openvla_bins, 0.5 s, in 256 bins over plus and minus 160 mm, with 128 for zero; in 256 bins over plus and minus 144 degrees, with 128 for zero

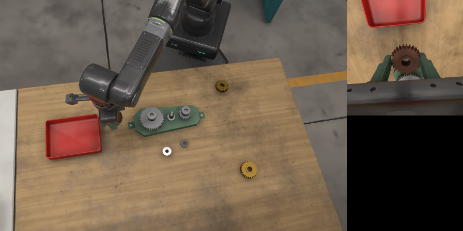R -189 6 876, -6 37 93, -17 -92 36, 53. Base. Camera 929, 7 -38 -92

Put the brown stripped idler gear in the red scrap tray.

40 147 129 128 128 128 98 128 128 128
